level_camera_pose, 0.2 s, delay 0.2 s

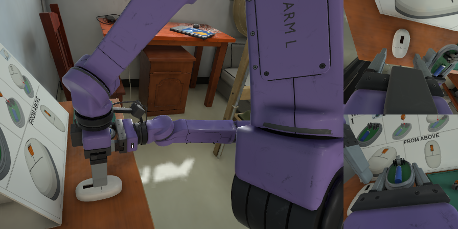R -175 399 456, -94 0 -33, -33 0 94, 61. L -120 384 351, 0 100 0, -33 0 94, 75. Base. Camera 1235, 7 54 84, 99 -12 0
R456600364406500467467500594061 L470596338500600500467500594075 B500500500

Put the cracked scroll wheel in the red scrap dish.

R456600364406500467467500594051 L461581352500600500467500594031
